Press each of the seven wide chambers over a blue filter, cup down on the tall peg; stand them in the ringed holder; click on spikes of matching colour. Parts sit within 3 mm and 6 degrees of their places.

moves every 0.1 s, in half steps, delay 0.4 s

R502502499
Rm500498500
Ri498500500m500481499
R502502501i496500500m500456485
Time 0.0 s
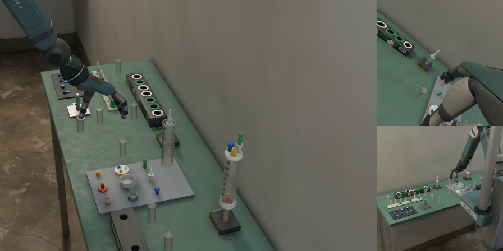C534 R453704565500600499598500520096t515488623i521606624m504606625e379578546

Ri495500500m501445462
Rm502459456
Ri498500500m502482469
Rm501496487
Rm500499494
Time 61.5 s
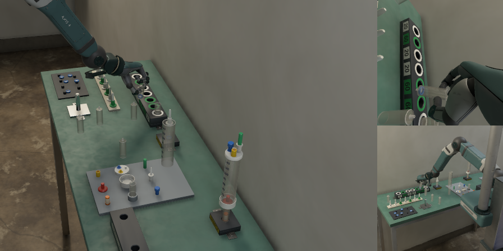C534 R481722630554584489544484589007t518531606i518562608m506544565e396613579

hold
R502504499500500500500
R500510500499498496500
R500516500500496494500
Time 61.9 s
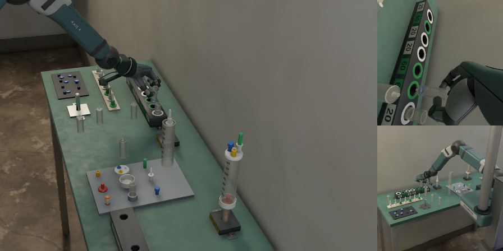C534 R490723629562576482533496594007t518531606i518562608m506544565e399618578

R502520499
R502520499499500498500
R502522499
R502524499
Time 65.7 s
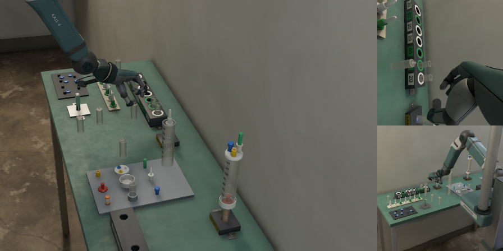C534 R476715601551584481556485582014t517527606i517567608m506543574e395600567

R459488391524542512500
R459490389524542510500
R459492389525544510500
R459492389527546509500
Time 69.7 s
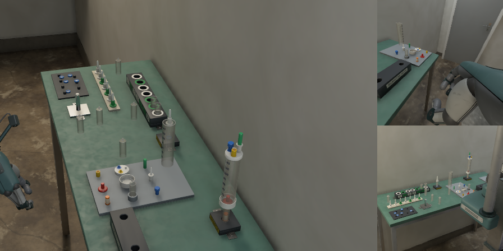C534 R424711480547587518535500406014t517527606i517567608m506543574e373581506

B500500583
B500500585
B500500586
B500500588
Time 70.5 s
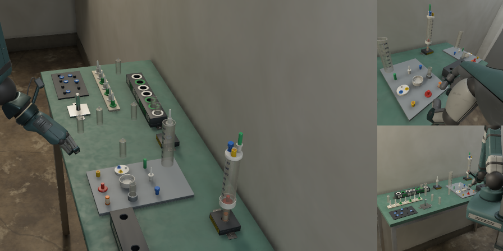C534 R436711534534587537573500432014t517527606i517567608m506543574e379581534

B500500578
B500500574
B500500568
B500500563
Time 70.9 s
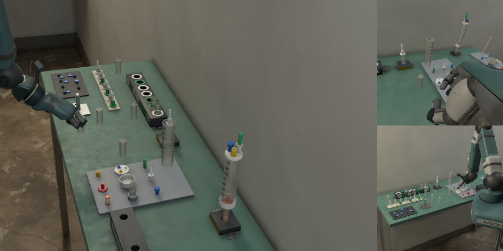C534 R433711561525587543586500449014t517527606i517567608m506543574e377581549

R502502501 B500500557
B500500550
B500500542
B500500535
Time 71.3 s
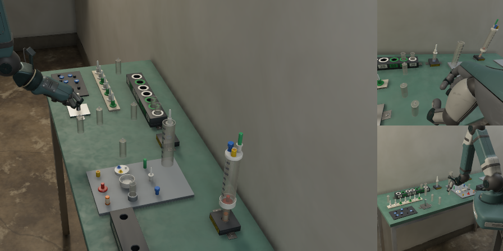C534 R423711588514587548596500471014t517527606i517567608m506543574e372581562

B500500527
R502502499 B500500519
B500500511
B503500504
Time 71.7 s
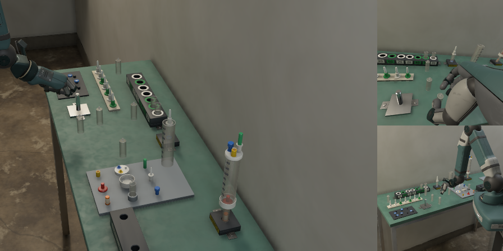C534 R415711602508587549599500485014t517527606i517567608m506543574e367581570

B515500500
B531500499
B545500499
B553500500
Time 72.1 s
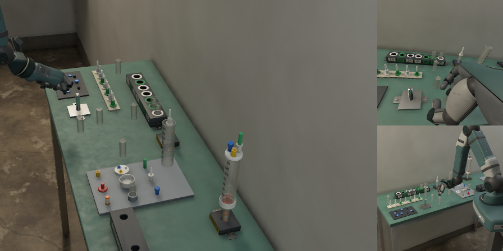C534 R411711607505587550599500489014t517527606i517567608m506543574e364581573

B553500500
B546500500
B532500500
B516500500
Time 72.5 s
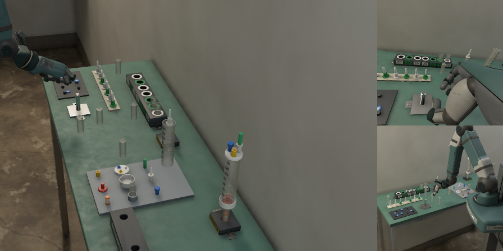C534 R412711621505587550599500489014t517527606i517567608m506543574e365581584

hold
hold
hold
hold
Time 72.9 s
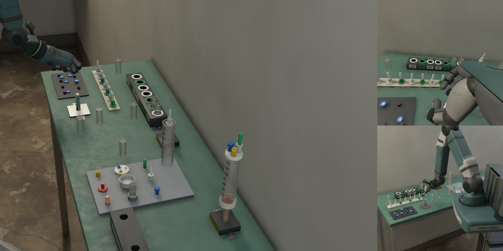C534 R413711638505587549599500489014t517527606i517567608m506543574e366581603

hold
hold
R504506530494488500500
R503512562484472496500
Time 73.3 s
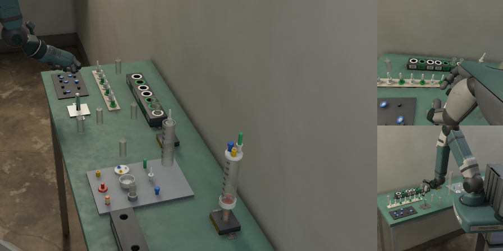C534 R413711638505587550599500489014t517527606i517567608m506543574e366581604

R501528587473456493500
R503542601466444491500
R502554605464438489500
R500564604461436488500
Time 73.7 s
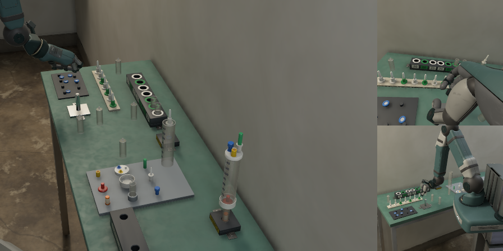C534 R413711641503588547600499495014t517527606i517567608m506543574e366581605

R497576594463438487500
R496582584467444486500
R497574563478456489500
R497560542485470492500
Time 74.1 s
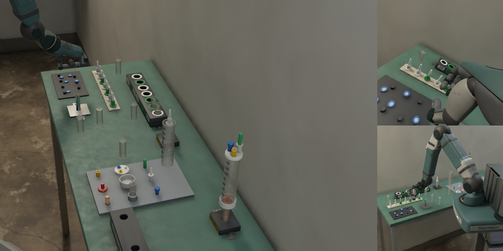C534 R414721660495597524594496535014t517527606i517567608m506543574e367587615

R498536521
hold
R500502500500500500500
hold
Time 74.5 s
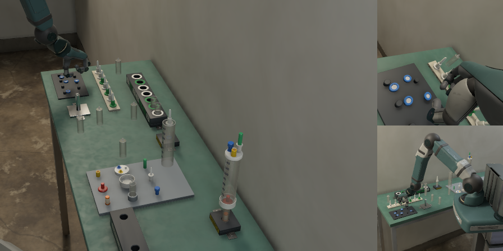C534 R413736675499600502575500566014t517527606i517567608m506543574e371601628

hold
R501502502
hold
R500508500
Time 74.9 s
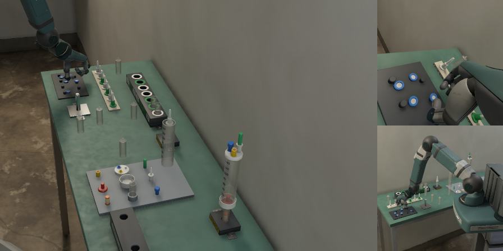C534 R413739676500600500572500569014t517527606i517567608m506543574e372605631

R498518501
R498522501
R500520500
R500514500
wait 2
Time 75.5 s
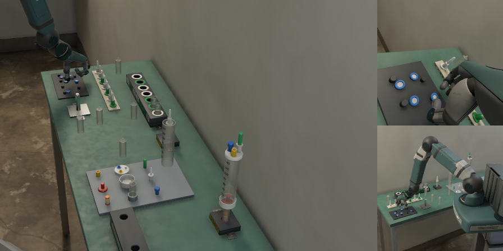C534 R413740676500600500572500569014t517527606i517567608m506543574e372606631

Rt500504500i500495500
hold
Rt500504500i501495500
Ri501495500
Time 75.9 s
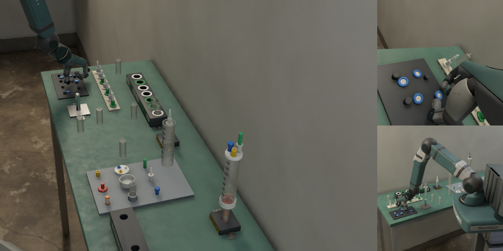C534 R413743676500600500572500569014t517527606i517567608m506543574e373608632

Rt500502500i501495500
Rt500502500i500495500
Rt500499500i500499499
Rt500502499i500497498m500500499
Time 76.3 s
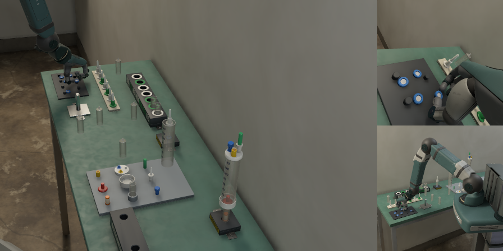C534 R413743676500600500572500569007t517531606i518562608m506543574e373608632

Rt501503498i501496497m500500497
Rt501504498
R502500499i501495497m500500497
R502486499m500500497
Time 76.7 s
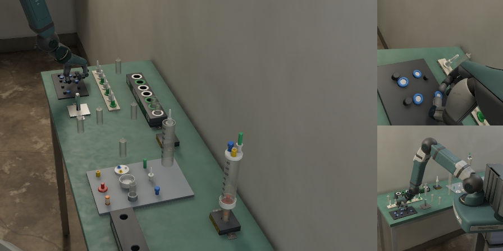C534 R413743676500600500572500569006t517531607i518559608m506543574e373608632

R504470493500502500500m500500497
R507454467500506500500
R513450436500512500500t499504497m500500497
R520452416500516500500
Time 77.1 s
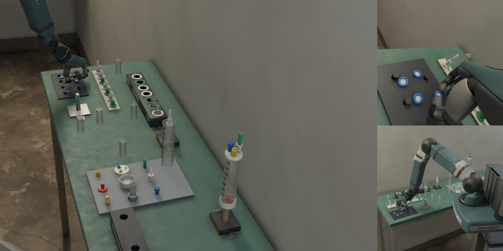C534 R413743676500600500572500569005t518532607i518560608m506543571e373608632

R523462402500520500500
R523472396500522500500i501494497m500500497
R524478394498522501500
R526486391498524501500
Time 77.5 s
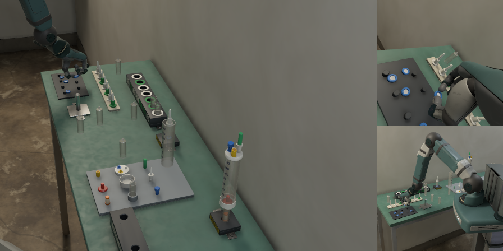C534 R415733667500600500576500565005t518532607i518560608m507544567e371600626

R524492394498524501500m500501499
R520500409498520501500
R517504433498516501500
R512506461
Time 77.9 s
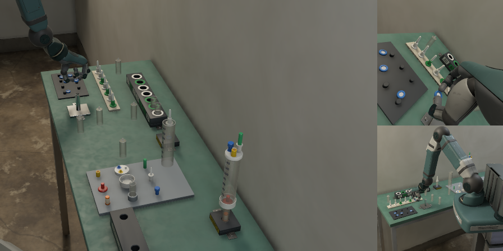C534 R419726646500600500585500552005t518532606i518560608m507544564e373591615

R506504484500504500500
hold
hold
hold
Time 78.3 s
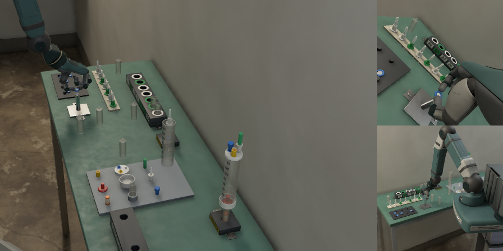C534 R422726631499600500591500541005t518532606i518560608m507545563e375589605

hold
R502502499
R504500499
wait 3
R501508502
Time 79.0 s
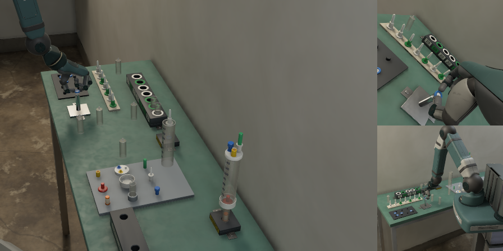C534 R423726629500600500592500540005t518532606i518560608m507545563e376589604

R501514502
R501514502
R500512500t499502499i501495498
Rt499501499i500498499
R500506500t500499500i500501500
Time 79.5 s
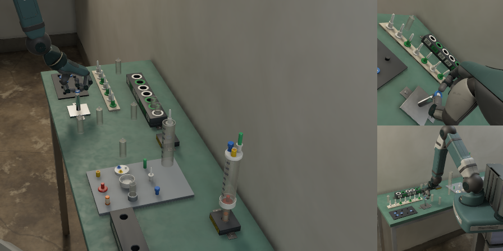C534 R423726629500600500592500539005t518532606i518560608m507545563e376589604

Rt500497500i499503500
Rt500494500i499506500
Rt500494501i499508500m500499505
Rt499496500i499505500m500500506
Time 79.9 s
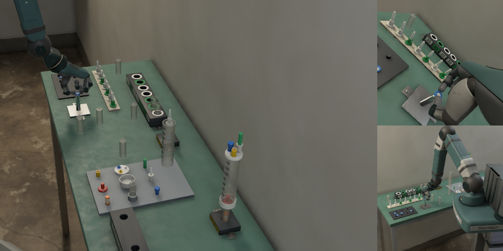C534 R423728629500600500592500540005t518532607i518560608m507545563e377591605

Rm500500506
Rm500500506
Rm500499505
hold
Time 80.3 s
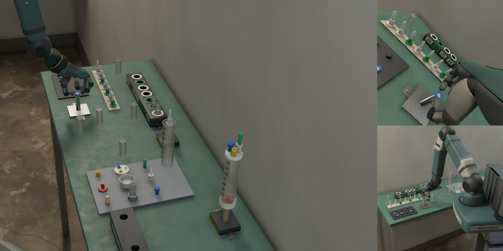C534 R423729629500600500592500540013t518527607i517566608m507544564e377591605

hold
R507490496t500499500i500502499
R515482487500504500500
R535486470500510500500
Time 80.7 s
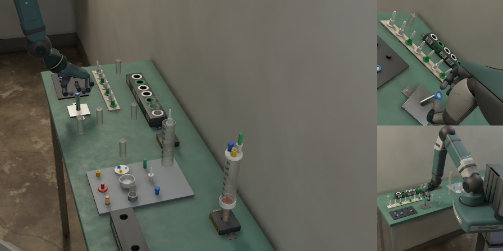C534 R423729629500600500592500540016t517525606i517568608m507544572e377591605

R555496452500516500500
R572502438500518500500
R577506435500520500500
R564508445500516500500
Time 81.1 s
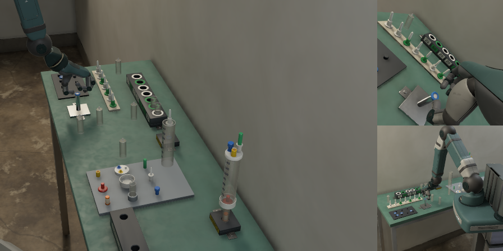C534 R424727628500600500592500539017t517525606i517569607m507543574e377590604

R546508458500512500500
R526506474
hold
hold
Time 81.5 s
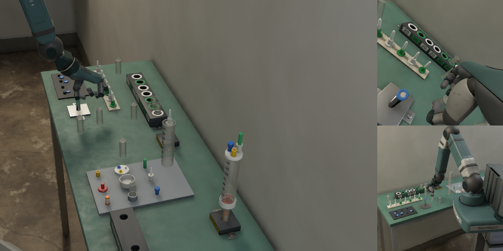C534 R435726618500600500596500529018t517524606i517570607m507543574e381591597

hold
R502516499
R502532501
R501538502
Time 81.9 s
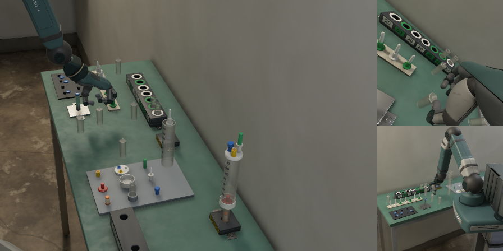C534 R443727611499600500598501521018t517524606i517570607m507543574e383593594

R501534502
R500522500
R500510500
hold
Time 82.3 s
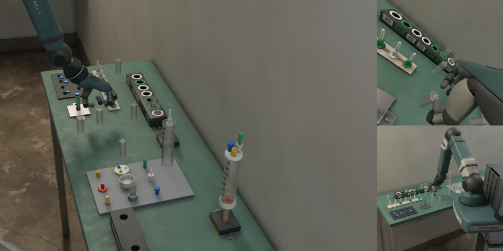C534 R443730611499600500598500521018t517524606i517570607m507543574e385596594

Rt500505500i500496501
hold
Ri501495500
Ri501495500
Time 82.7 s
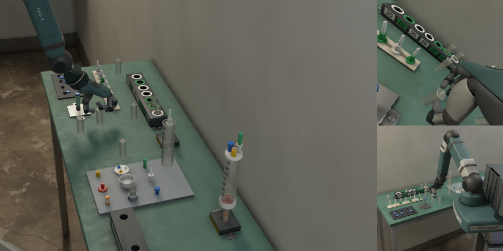C534 R443734611500600500598500522018t517524606i517570607m507543574e387599595

Ri501495500
Rt500502500i500495500
Rt500499499i500499499
Rt500502498i500498498m500500498
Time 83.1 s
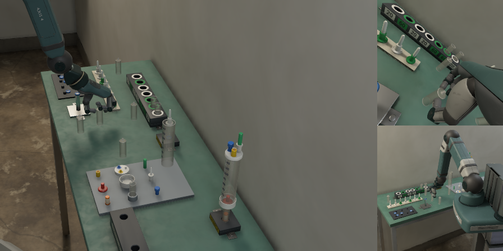C534 R443735611500600500598500522011t517529606i517566608m507543574e387599595

Rt501504498i501496497m500500497
Rm500500497
R500498500t501505499i501494498m500500497
R500484500m500500497
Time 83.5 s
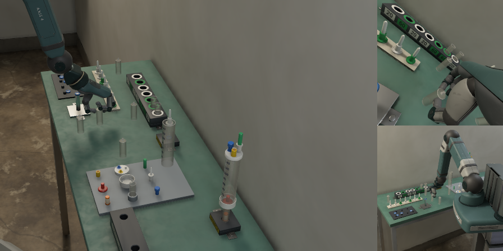C534 R443734611500600500598500522009t517529607i518562608m507543574e387599595

R499468502m500500497
R490444509500496500500m500500497
R479428520500494500500
R462426535500490500500m500500497
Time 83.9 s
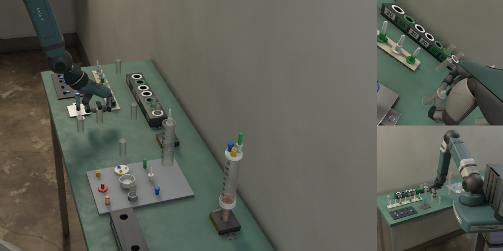C534 R443734611500600500598500522008t518530606i518562607m507543570e387599595

R447438548500486500500
R435456557500484500500
R432474560501482502500m500501498
R442490553501484502500
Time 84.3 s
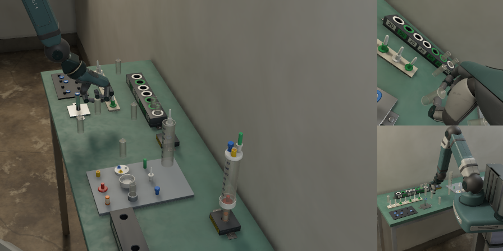C534 R441723613500600500597500524007t518531606i518562608m507543567e380590594

R457500541501488502500
R478504525
R493504510500496500500
R499504504500498500500
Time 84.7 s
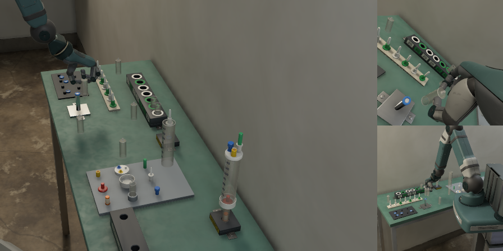C534 R429713623500600500594500534007t518531606i518562608m507544564e369581597

hold
R501502502
hold
hold
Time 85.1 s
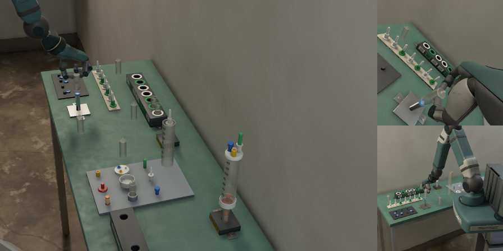C534 R423713628500600500592500539008t518531606i518562608m507544563e366580600

R501502502
hold
R500502500
Rt499504498i501493497m500501500
hold
R502506499t499508496i502490495m500500501
R502512499498496499500t500512494i503486492
R502518499497496497500t500513494
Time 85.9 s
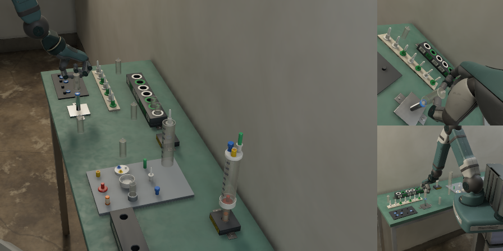C534 R423713629500600500592500540008t518531606i518562608m507544563e366580600

R502520499t501514494i503484492m500500499
R502524499
R500528500t501514493
R501538502
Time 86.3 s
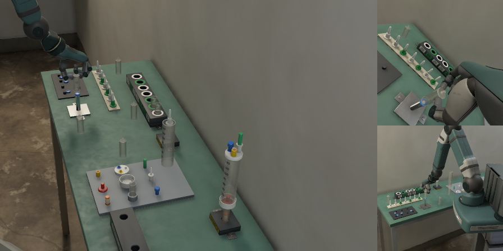C534 R423714628500600499591500541008t517531606i518562608m507545564e367580600

R501552502
R502554501
R500546500
R500530500t502507497i499491496
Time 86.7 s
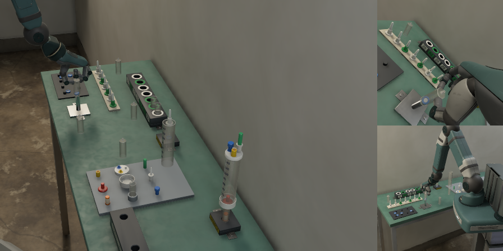C534 R423718628501600499591499541007t516531607i522562609m507545563e371583602

R500516500t501500500i500499500
Rt500497500i500502500
Rt500495500i501504500
Rt500493501i500507499m500499503
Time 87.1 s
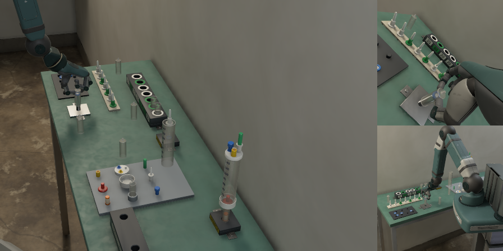C534 R423728628501600499591499542007t515531607i522561609m507545563e377591605

Rt501495500i498506499m500499506
Rt502499499i497503499m500500507
Rm500500506
R501492502i498499500m500500505
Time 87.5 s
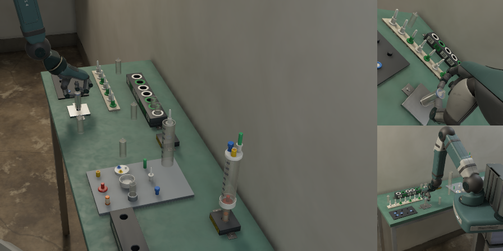C534 R423730628501600499591499542011t515528607i522564609m507545563e378592605

R501476502501504504500i498499500m500500504
R499474502t501505500i499495500
R501486502i500495499
Ri500495500
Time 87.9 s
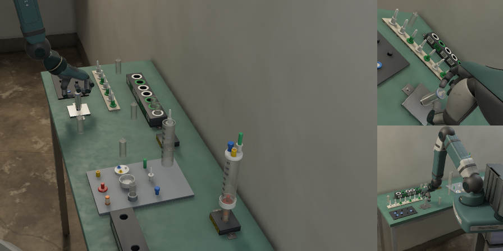C534 R423730628501600499591499541017t516525606i519569608m507544570e378592605

R502502501t500502500i500495500
Ri500496500
Rt500502500
Rt500503500
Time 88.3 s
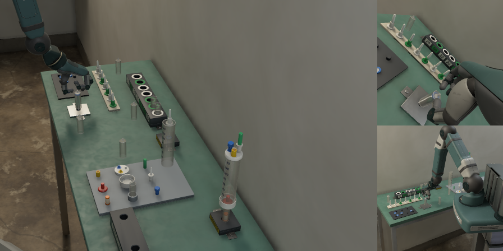C534 R422726629500600500592500540011t517528606i518565608m507544574e376589604

hold
Rt501502499i501496499
Rt500502500i500499500
R500506500t501504498i501496498m500500499
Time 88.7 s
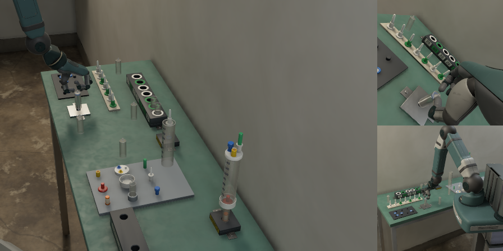C534 R423726629500600500592500540007t517530606i518560608m507544574e376589604

R500512500t500501501i500502501m500500501
R500518500
R500520500i499502501
R498522499i499502501
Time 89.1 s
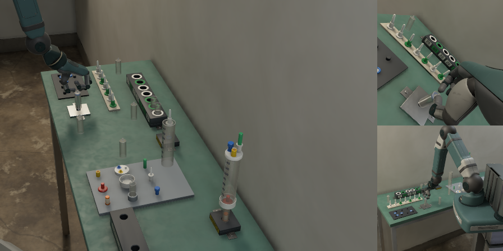C534 R423726629500600500592500540002t518534606i519558607m507544574e376589604

R498530499t500498501i499502502
R500532500
Rt500497503
R500528500499500502500t500500502i499501503m500500499
